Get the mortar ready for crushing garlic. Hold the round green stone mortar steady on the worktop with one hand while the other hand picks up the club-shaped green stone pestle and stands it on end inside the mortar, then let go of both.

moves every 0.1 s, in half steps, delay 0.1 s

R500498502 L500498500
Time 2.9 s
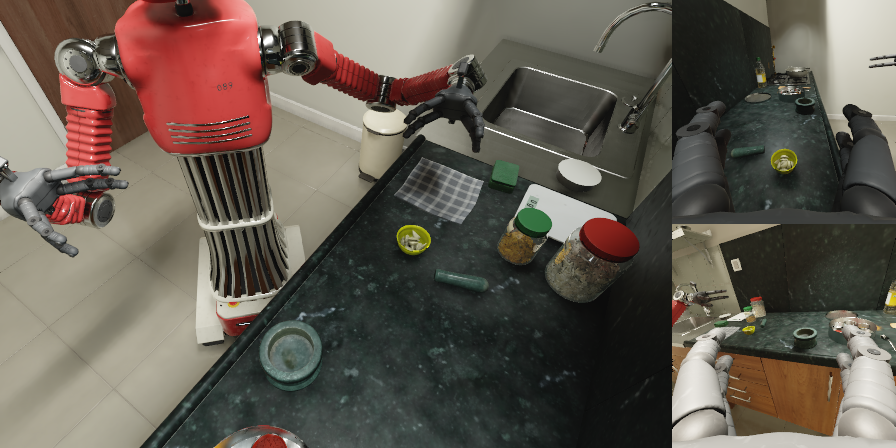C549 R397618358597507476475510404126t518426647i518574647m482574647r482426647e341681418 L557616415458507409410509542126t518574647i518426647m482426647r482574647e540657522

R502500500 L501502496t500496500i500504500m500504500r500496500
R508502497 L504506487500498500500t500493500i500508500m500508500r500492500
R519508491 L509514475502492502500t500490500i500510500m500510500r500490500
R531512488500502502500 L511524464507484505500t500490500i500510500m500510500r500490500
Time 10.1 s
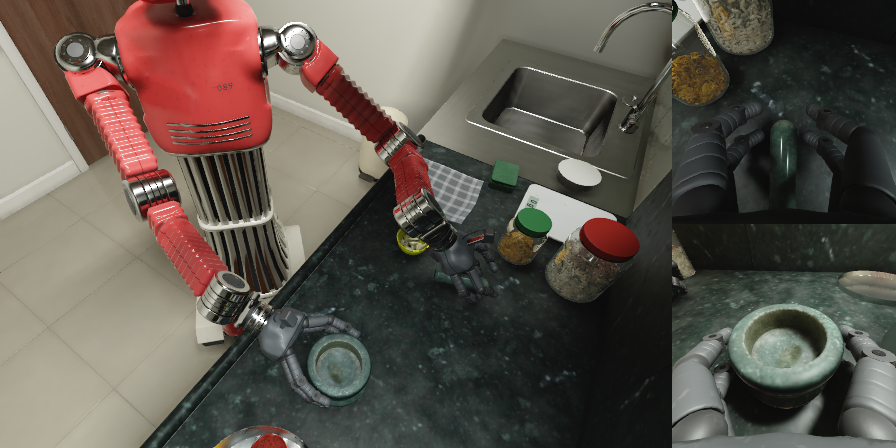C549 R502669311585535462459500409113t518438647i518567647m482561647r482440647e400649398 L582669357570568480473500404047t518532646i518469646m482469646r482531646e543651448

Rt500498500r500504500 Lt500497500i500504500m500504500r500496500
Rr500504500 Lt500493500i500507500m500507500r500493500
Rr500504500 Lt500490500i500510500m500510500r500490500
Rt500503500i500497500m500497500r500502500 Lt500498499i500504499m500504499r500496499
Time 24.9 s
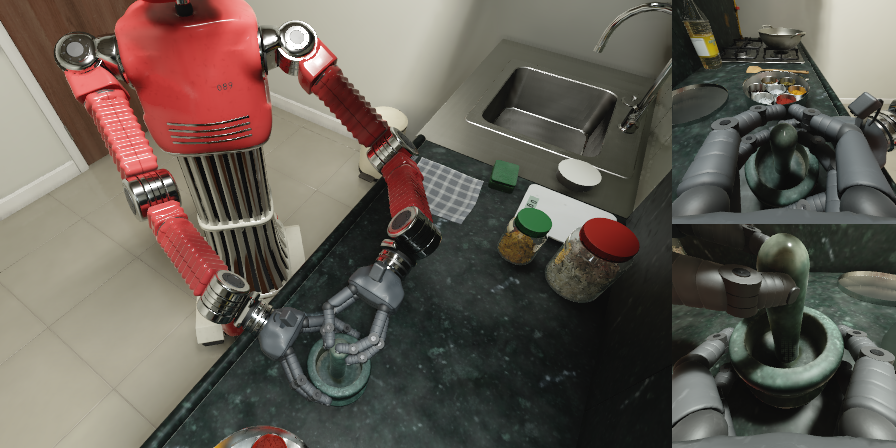C549 R502669311586535462459500409108t518440647i518564647m482557648r482447647e400648398 L503645310444531423419500559002t518512643i518494641m482478646r482522646e537646434

hold
hold
hold
hold
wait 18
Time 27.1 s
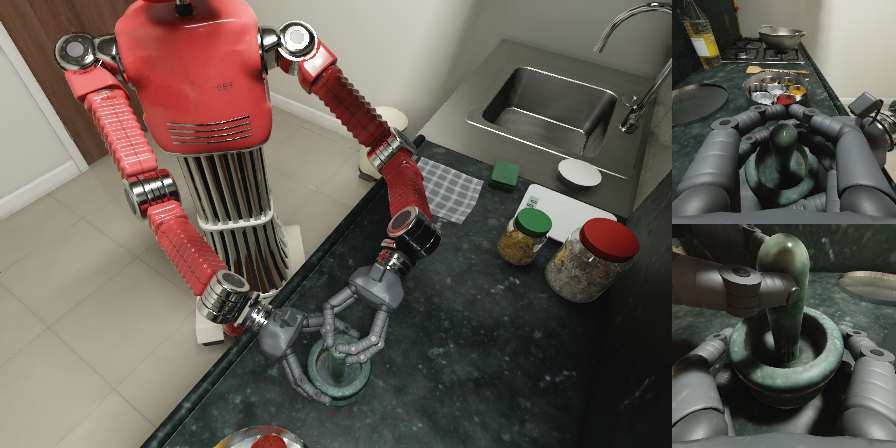C549 R502668311586535462459500409108t518440647i518564647m482557648r482447647e400648398 L503645310444531423419500559002t518512643i518494641m482478646r482522646e537646434

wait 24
Lt500501500i500499501m500516495r500484495
Lt500506501i500492503m500508497r500492497
Lt500513503i500482505m500498500r500502500
Lt500515503i500479505m500493501r500507501
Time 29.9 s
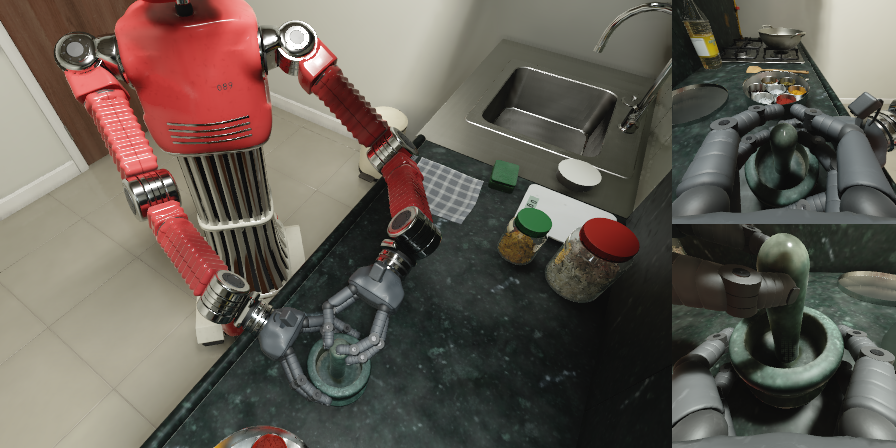C549 R502669311586535462459500409108t518440647i518564647m482557648r482447647e400648398 L503645310444531423419500559015t518518644i518487643m482477646r482523646e537646434

Lm500493501r500507501
Lt500505501m500494501r500506501
Lm500498500r500502500
L500496500
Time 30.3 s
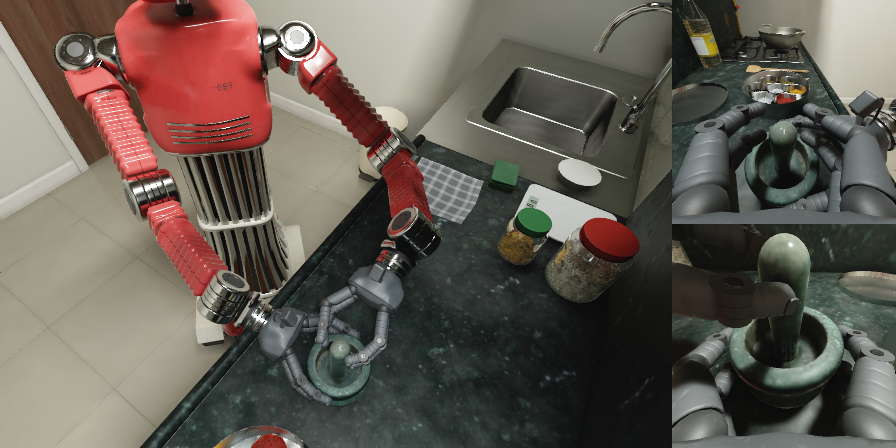C549 R502669311585535462459500409108t518440647i518564647m482557648r482447647e400648398 L503645310444531423419500559041t518529646i518472647m482471647r482529647e537646435

Rt500509501i500489502m500493501r500510501 Lt500503500i500497500m500498500r500502500
Rt500501500i500498500m500499500r500502500 Lt500506500i500493500m500494500r500506500
Rt500499500i500501500m500501500r500499500 Lt500509500i500490500m500491500r500509500
Lt500507500m500492500r500508500
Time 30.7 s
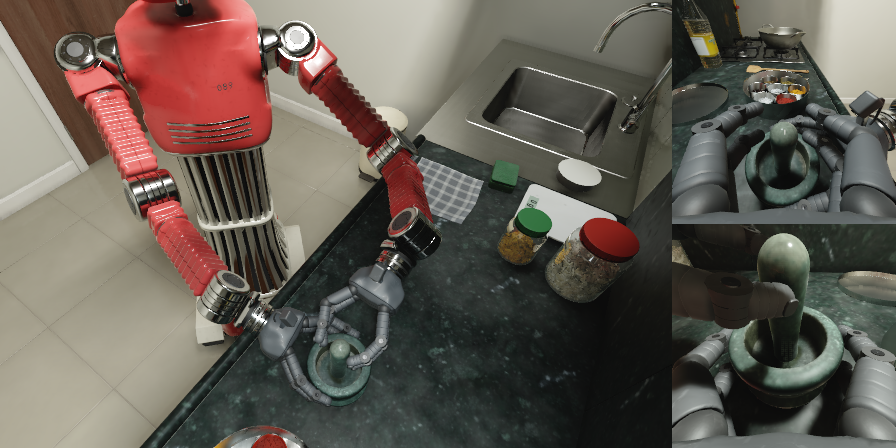C549 R502669311585535462459500409111t518438647i518565647m482558648r482446647e400648398 L503645309444531423419500559052t518534647i518466647m482466647r482534647e537646434

Rt500500501i500501500m500501500r500499500
Rt500500501m500502500 Lt500502500
Rt500497500i500504500m500505500r500496500
Rt500493499i500507500m500512500r500488500
Rt500490499i500506500m500516499r500480499
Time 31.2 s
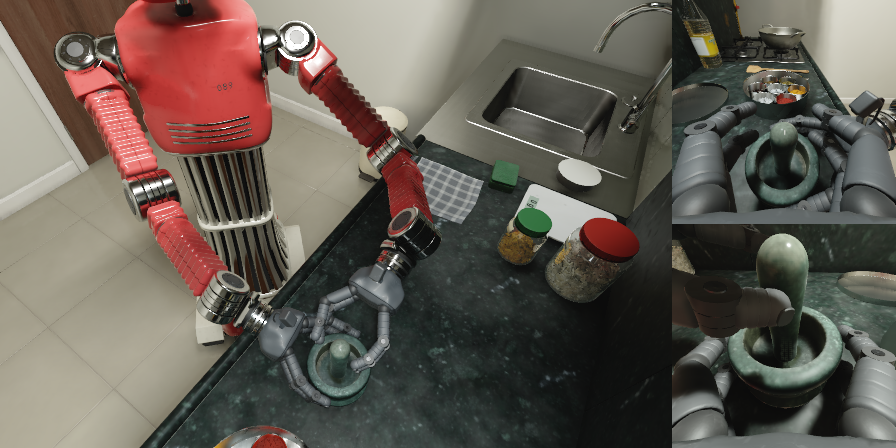C549 R502669311585535462459500409115t518436647i518567647m482560648r482444647e400648398 L503645309444531423419500559061t518539647i518462647m482461647r482539647e537646434

Rm500511499r500480498
Ri500501500m500504499r500492499
Rm500499500r500501500
Rr500504501
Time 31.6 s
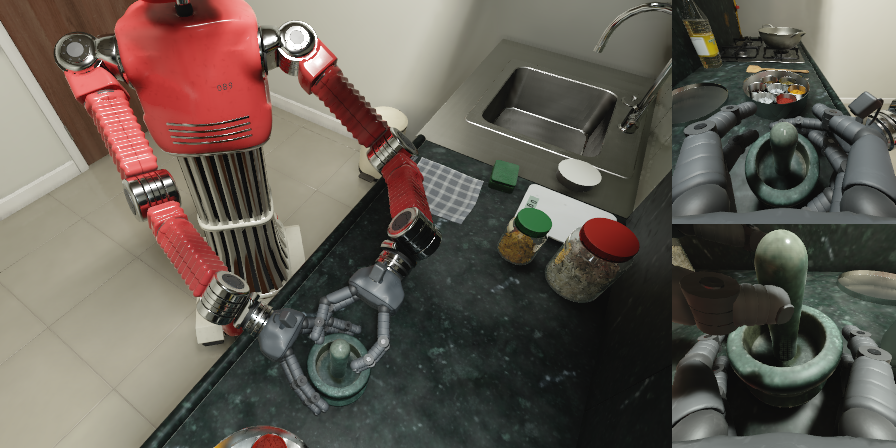C549 R502669311585535462459500409126t518426646i518574647m482575647r482423646e400648398 L503645309444531423419500559061t518539647i518461647m482461647r482539647e537646434

hold
R496494503 L501494506
R489494506 L508490513
R477494511e470528500 L516486524
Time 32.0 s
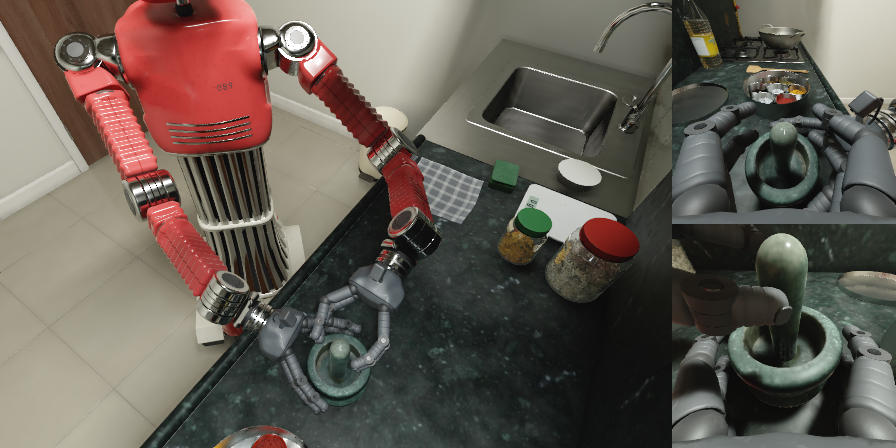C549 R501668311585535462459500409126t518426646i518574647m482574647r482426646e399650398 L504645310444531423419500559061t518539647i518461647m482461647r482539647e537646435

R464488517e450544501 L523478535
R449482525e442554506 L533468548
R434474532 L543454563
R426462537 L549446572e549474560
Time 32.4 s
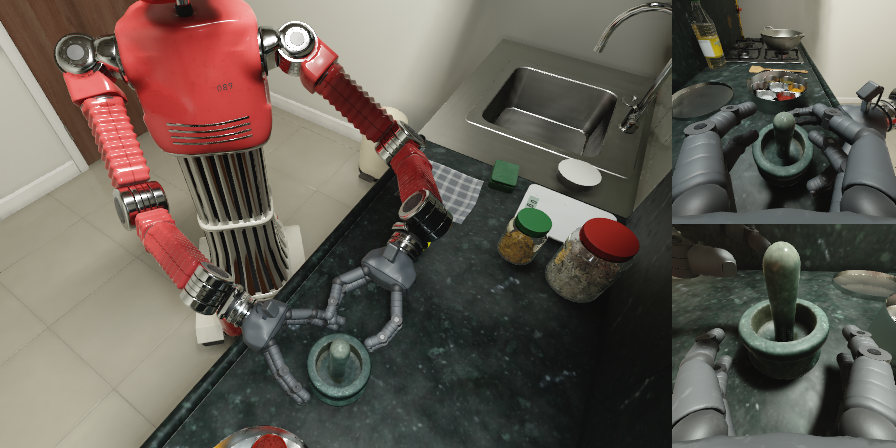C549 R491665316585536462459500409126t518426646i518574647m482574647r482426646e388660399 L511639320444531423419500559061t518539647i518461647m482461647r482539647e545644444

R422452537 L548448570
R430450532 L538456555
R439454525 L525470537
R452462521 L513480520
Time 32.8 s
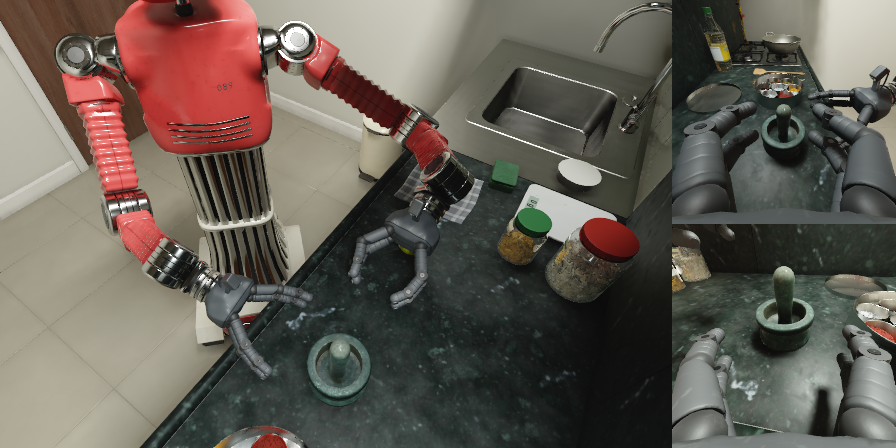C549 R476656323585536462459500409126t518426646i518574647m482574647r482426646e376668402 L519630332444531423419500559061t518539647i518461647m482461647r482539647e552639454

R470472514 L505490509
R483484508
hold
R498494502
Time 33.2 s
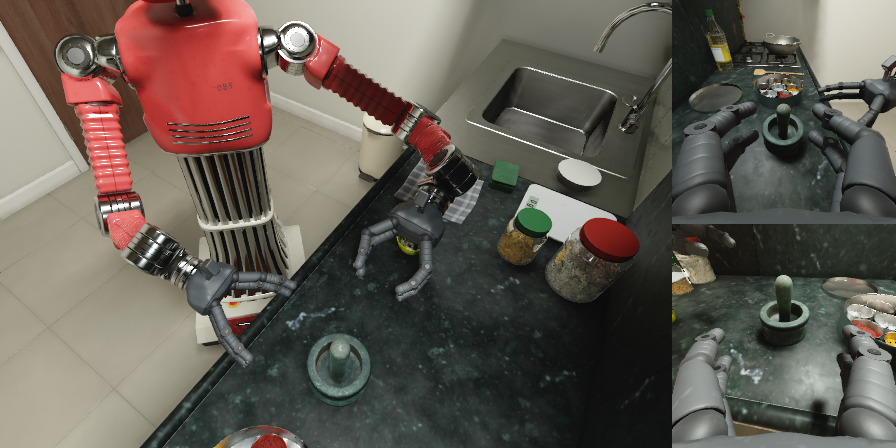C549 R471653325585535462459500409126t518426646i518574647m482574647r482426646e373669402 L520629333444531423419500559061t518539647i518461647m482461647r482539647e553639455

hold
hold
hold
hold
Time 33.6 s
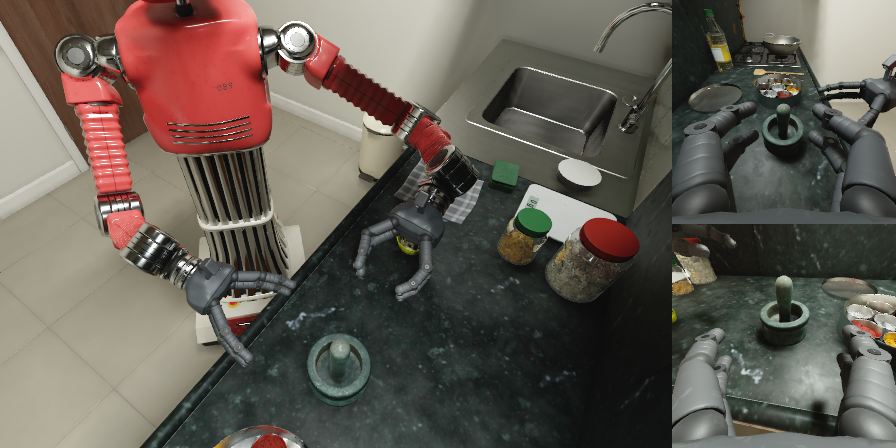C549 R471652325585535462459500409126t518426646i518574647m482574647r482426646e373669402 L520629333444531423419500559061t518539647i518461647m482461647r482539647e553639455

hold
hold
hold
hold
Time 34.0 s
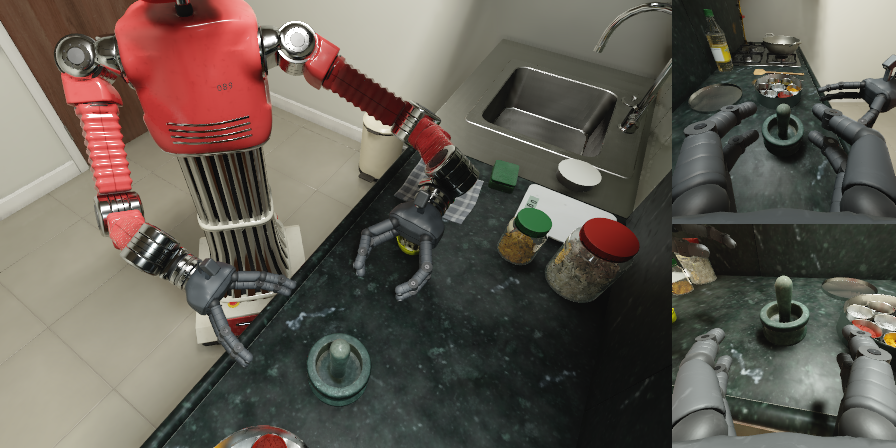C549 R471652325585535462459500409126t518426646i518574647m482574647r482426646e373669402 L520629333444531423419500559061t518539647i518461647m482461647r482539647e553639455

hold
hold
hold
hold
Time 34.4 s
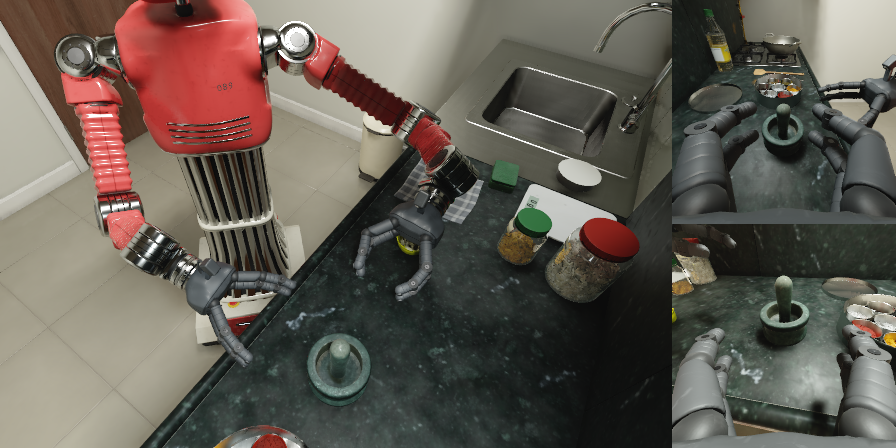C549 R471652325585535462459500409126t518426646i518574647m482574647r482426646e373669402 L520629333444531423419500559061t518539647i518461647m482461647r482539647e553639455

done
